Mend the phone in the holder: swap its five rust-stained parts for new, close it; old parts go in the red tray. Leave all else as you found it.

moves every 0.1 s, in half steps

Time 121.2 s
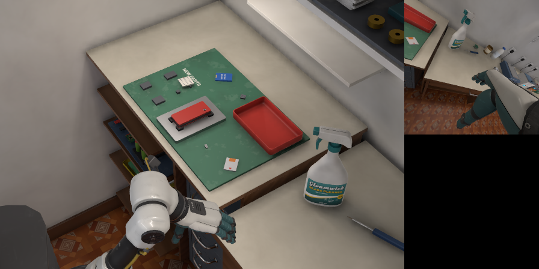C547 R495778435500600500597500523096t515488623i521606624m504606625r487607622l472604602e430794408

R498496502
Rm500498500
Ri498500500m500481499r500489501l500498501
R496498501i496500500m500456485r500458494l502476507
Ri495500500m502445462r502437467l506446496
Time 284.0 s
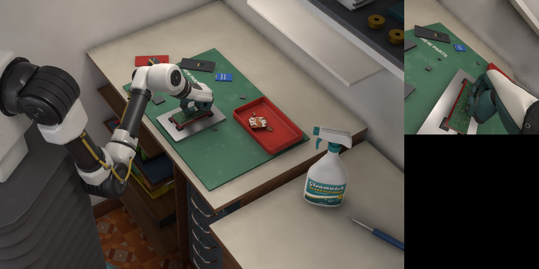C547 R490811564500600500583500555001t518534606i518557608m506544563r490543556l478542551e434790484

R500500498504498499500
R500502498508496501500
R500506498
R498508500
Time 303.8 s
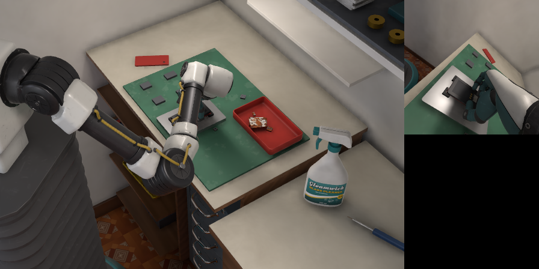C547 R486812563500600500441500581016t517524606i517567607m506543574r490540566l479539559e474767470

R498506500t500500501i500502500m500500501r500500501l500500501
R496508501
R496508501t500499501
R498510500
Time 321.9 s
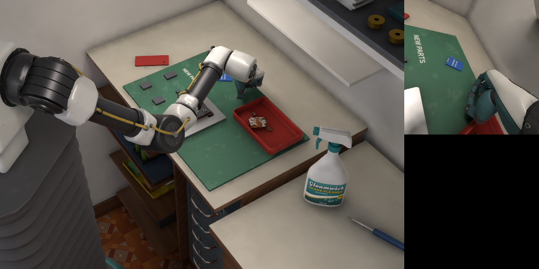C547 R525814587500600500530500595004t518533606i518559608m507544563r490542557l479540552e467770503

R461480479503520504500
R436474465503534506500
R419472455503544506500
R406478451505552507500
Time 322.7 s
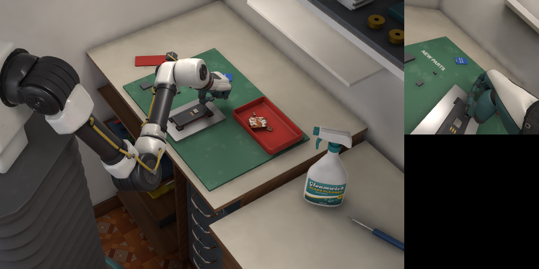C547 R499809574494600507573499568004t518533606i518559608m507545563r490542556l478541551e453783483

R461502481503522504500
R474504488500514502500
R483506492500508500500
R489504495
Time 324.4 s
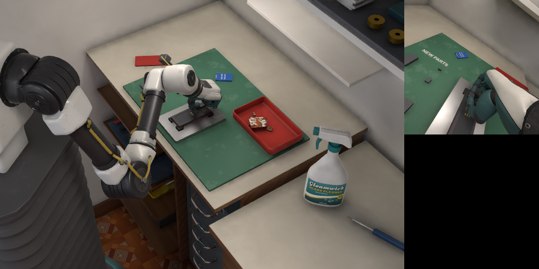C547 R493812570489599511581502559004t518533606i518559608m507545563r490542556l478541551e448786480

R496506503
hold
hold
R498498498
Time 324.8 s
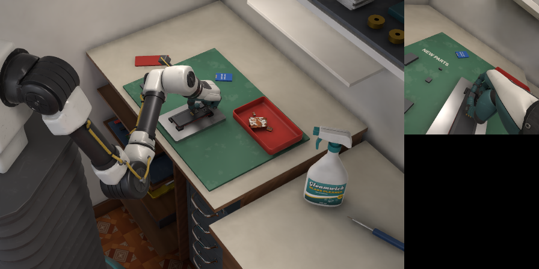C547 R493813571489599511581502559004t518533607i518559608m507545563r490542556l478541551e447786480

hold
R497498496
R497498496
R497498496
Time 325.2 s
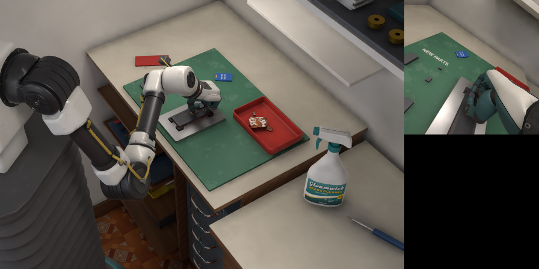C547 R493813570489599511581502559004t518533606i518559608m507545563r490542556l478541551e447786479

R498498498498500498500
R498498500495500497500
R498498500495500497500t498504498i501494497r500501499
hold
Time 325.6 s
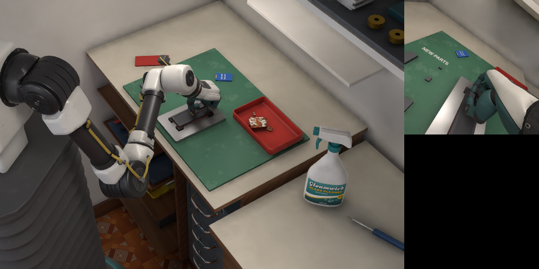C547 R493813570491599509581502559004t518533606i518559608m507545563r490543556l478541551e446786480

hold
Rt499503499i501496498
Rt499501499i500499499
Rt500499500i500501500
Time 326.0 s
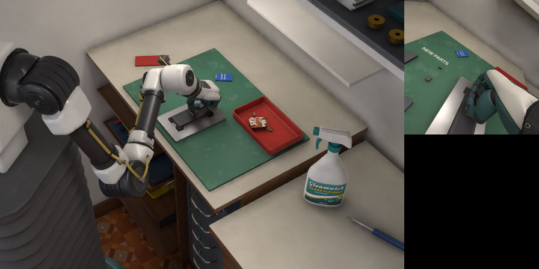C547 R493813570491599509581502559004t518533606i518560608m507545563r490543556l478541551e446786481

Rt500497501i499503500
Rt500497500
Ri500502500
Rt500497500
hold
R496496501
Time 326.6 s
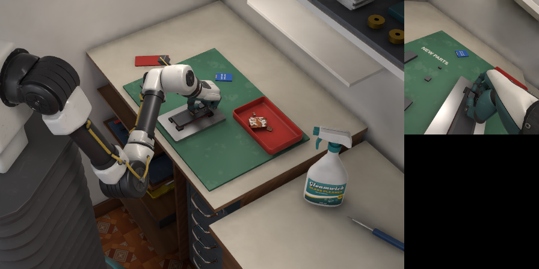C547 R493813570491599509581502559008t519530605i518563608m507545563r490543556l478541551e446786480

R496494501t499498502
R498488500t499498502
R498480500
R498474500
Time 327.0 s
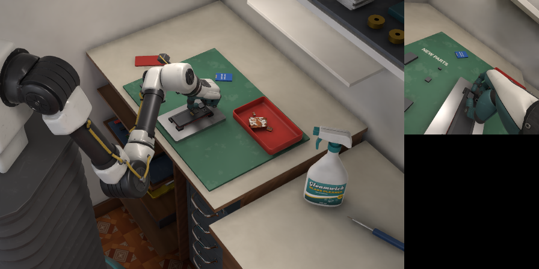C547 R493810570491599509581502559010t518529607i518563608m507545563r490543556l478541551e447786481

R498480500t500501500i500501500m500499504r500500503l500500502
R498488500t500502499m500499506r500497506l500499503
Rm500500506r500498504
Rm500500506r500498505l501498505
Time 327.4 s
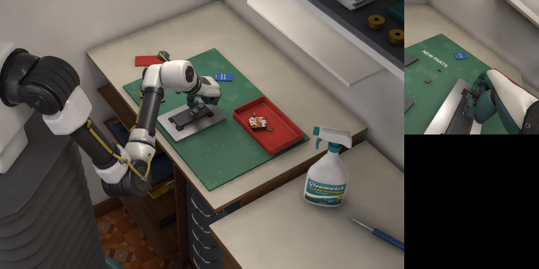C547 R493809570491599509581502559008t518530607i518563608m507544569r490541561l478540554e448786481

Rm500500505r500499505l500500503
R498500500493500495500m500499504l500500503
R498504500486504484500l500500502
R496508501483506482500l501499502
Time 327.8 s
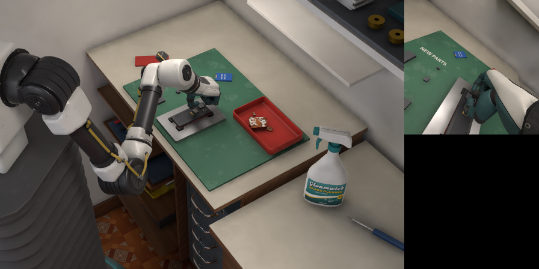C547 R493810570497600503582501558007t518531606i518564608m507543573r490540565l478540558e445787484

R494512501488504488500r500500501l501499502
R496514501m500500501
R498512500
R500506498
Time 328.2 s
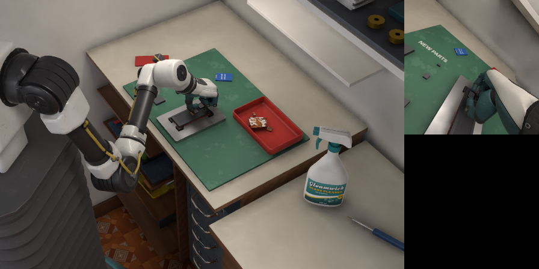C547 R493812570500600500582500557007t518531606i518564608m507543574r490540566l479539560e440788487

R495500497
R493500497
R493500497t499499501
hold
R498498498
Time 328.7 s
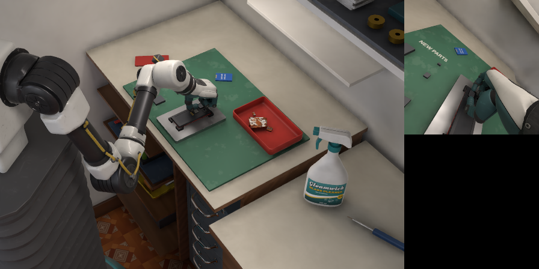C547 R493812569500600500582500557005t518533605i518564608m507543574r490540566l479539560e439789486

R498494500t499497502
R498490500
R498484500t498496502
R498476498
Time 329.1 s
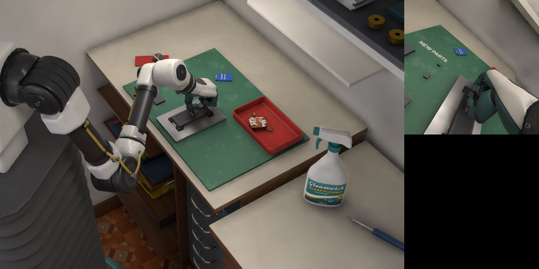C547 R493811569500600500582500557008t517530607i518564608m507543574r490540566l479539560e440788487

R498476498t500499500
Rt501501499
hold
R498496502
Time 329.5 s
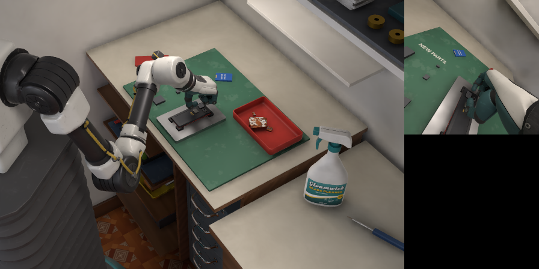C547 R493809569500600500582500557008t517530607i518564608m507543574r490540566l479539560e441788487

hold
hold
R500502502
R500506502
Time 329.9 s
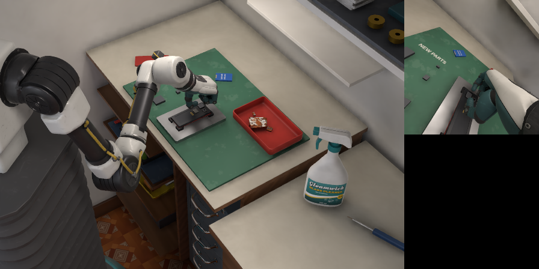C547 R493809569500600500582500557008t518530607i518564608m507543574r490540566l479539560e441788487

R500512502
R498514500
R498512500
R498508500
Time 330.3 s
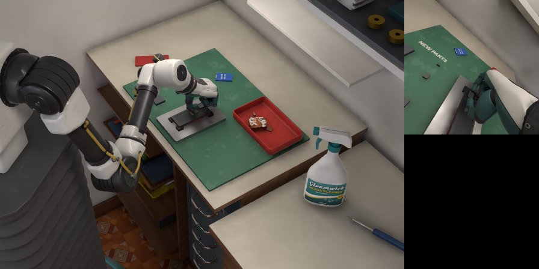C547 R493812570500600500582500557008t517530606i518564608m507543574r490540566l479539560e440788487

R496502499
hold
R495502497
R496500499
hold
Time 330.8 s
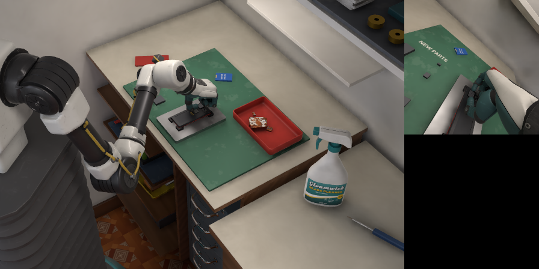C547 R493812569500600500582500557006t518532606i518564608m507543574r490540566l479539560e440788486

R498498500
R498494500
R498488500t500498502
R498480500
R498476500t500499500
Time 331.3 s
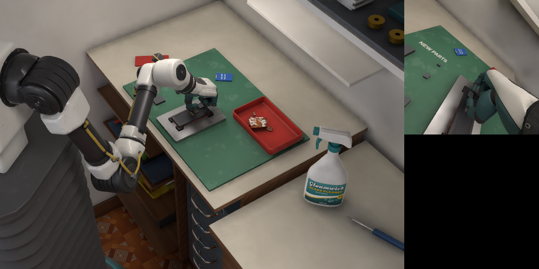C547 R493811569500600500582500557008t518530607i518564608m507543574r490540566l479539560e440788487

R498482500t500500499
hold
hold
hold
R500502502
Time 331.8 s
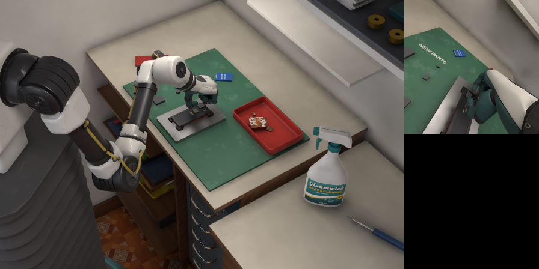C547 R493809569500600500582500557008t518530606i518564608m507543574r490540566l479539560e441788487

R500506502
R500510502
R498512502
R498512500
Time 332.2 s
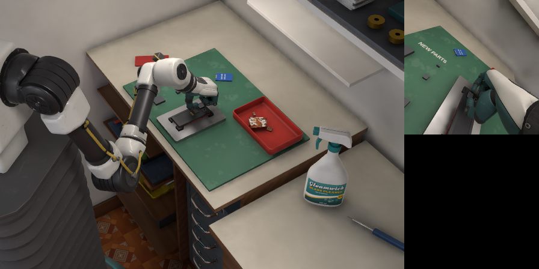C547 R493811570500600500582500557008t518530606i518564608m507543574r490540566l479539560e440788487

R498510500
R496504499
hold
R493500497t500500501
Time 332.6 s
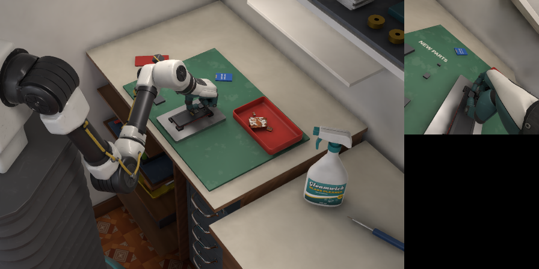C547 R493812569500600500582500557007t517531605i518564608m507543574r490540566l479539560e440788487

hold
hold
R498498500
R498494500
R498488500t500498502
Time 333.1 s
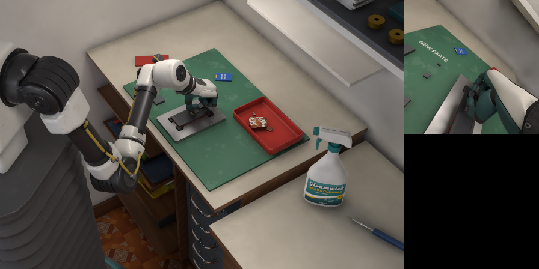C547 R493812569500600500582500557007t517531606i518564608m507543574r490540566l479539560e440788486

R498480500
R498476500t500499500
R498482500t500500499
hold
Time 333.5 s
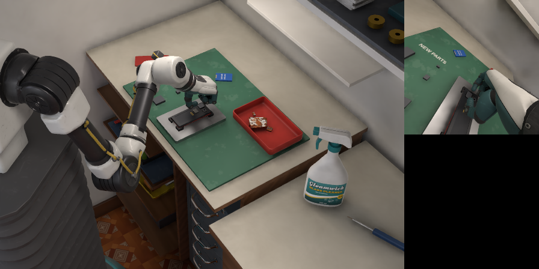C547 R493809569500600500582500557008t517530607i518564608m507543574r490540566l479539560e440788487

hold
hold
R501502504500504500500t500499500i500501500
R503508508500506500500
R501512508
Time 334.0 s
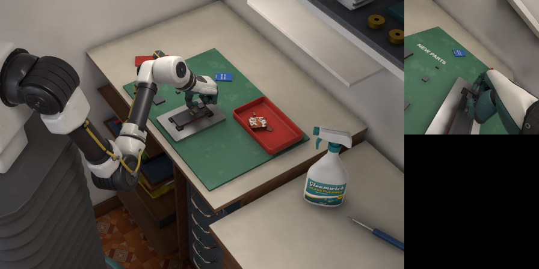C547 R493810570500600500584500555009t517530606i518564608m507543574r490540566l479539560e440788488

R499514504t500499500
R498512500
R498510498
hold
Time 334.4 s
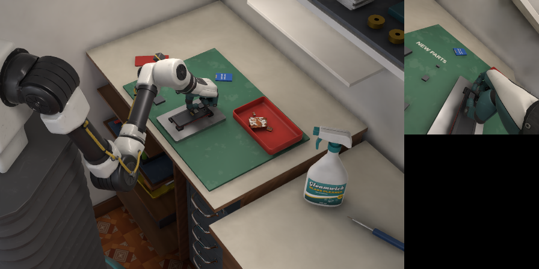C547 R493812570500600500584500554009t518529606i518564608m507543574r490540566l479539560e439788488

hold
Rt500505500i500495500
hold
Ri501495500
Ri501495500
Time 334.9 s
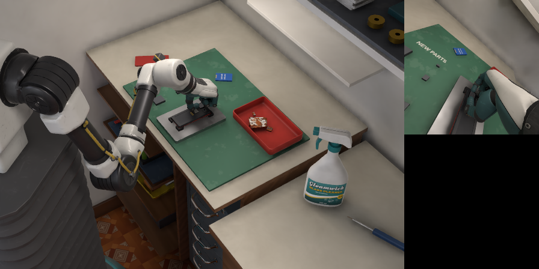C547 R493813570500600500584500554004t518533606i518561608m507543574r490540566l479539560e439788488

Rt499498500i500498499
Rt500501499i500496498m500500498r500501498l500500498
Rt500503498i500496497m500500497r500500497
Rm500500497l501500497
